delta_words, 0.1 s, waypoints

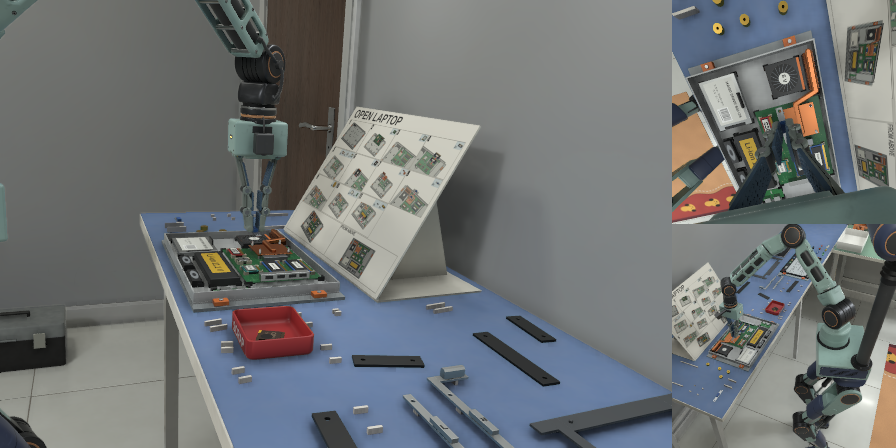R -133 261 1077, 0 100 1, 93 0 38, 8. Base. Camera 329, 2 23 97, 100 -7 0

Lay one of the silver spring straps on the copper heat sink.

R right 4 near 5 tipaway 0 close 8 B500500500
